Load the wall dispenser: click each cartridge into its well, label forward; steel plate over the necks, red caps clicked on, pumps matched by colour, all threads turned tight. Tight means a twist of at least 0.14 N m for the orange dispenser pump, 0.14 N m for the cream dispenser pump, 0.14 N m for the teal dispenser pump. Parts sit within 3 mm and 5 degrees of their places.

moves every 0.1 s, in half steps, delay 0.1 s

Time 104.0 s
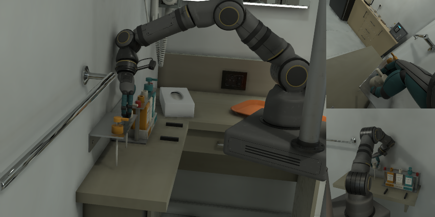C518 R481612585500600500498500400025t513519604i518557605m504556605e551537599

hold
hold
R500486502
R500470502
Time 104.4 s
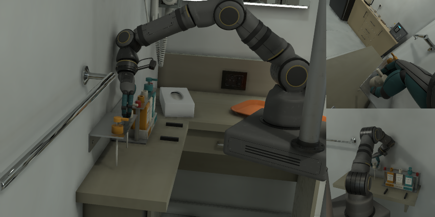C518 R482612585500600500498500400025t513519604i517557605m503556605e551537599

R500440502
R500412502
R500386502
R503372504e520478498
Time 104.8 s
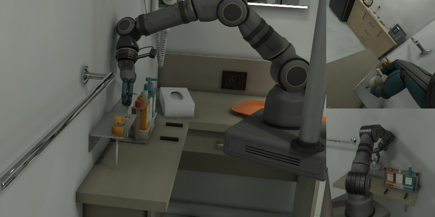C518 R481600585500600500498500400025t513519604i517557605m503556605e553534599

R505376513500504500500
R508390529500508500500
R515416560500514498500
R521436592500518498500
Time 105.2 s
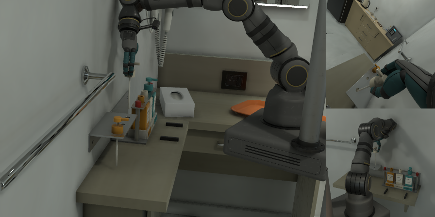C518 R482579588500600500495500400025t513519604i517557605m503556605e557531600

R527462617500520498500
R530482633500522500500
R531502639500524500500
R531514639500522500500
